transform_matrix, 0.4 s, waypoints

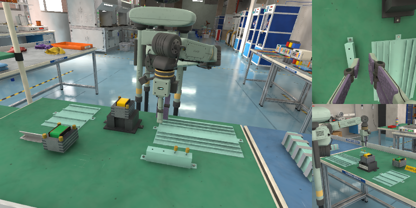R 744 115 150, -1 0 -100, -100 8 1, 21. Base. Camera 1325 186 466, -90 -14 -42, -18 98 6
matrix: -0.083 -0.997 -0.010 0.744 -0.997 0.083 0.001 0.115 0.000 0.010 -1.000 0.150; gripper: 0.021
base: 0.000 0.000 0.000

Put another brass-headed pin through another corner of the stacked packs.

matrix: 0.000 -1.000 0.003 0.795 -1.000 0.000 -0.001 0.176 0.001 -0.003 -1.000 0.128
